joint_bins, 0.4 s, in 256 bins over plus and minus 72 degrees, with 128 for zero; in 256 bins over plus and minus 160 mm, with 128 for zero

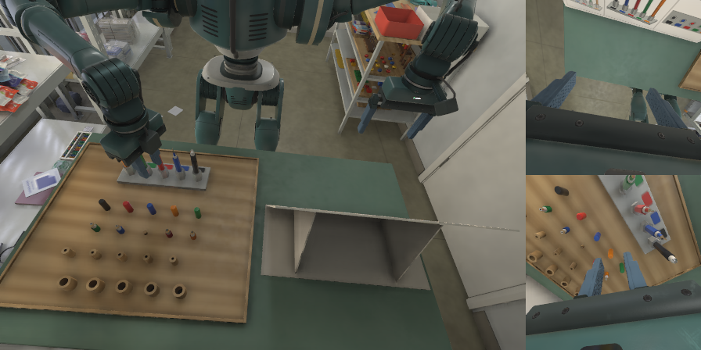R joints 99 30 -99 85 -81 86 -15, 516 -138 970, -1 0 -100, -93 36 1, 32. L joints -18 117 18 107 114 -81 24, 393 396 1043, 0 0 -100, 0 -100 0, 110. Torso joints 380. Base. Camera 842 98 1420, -60 3 -80, -7 99 9

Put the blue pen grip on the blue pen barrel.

119 126 130 100 123 126 25 74 128 128 128 128 128 128 128 255 128 128 128 128
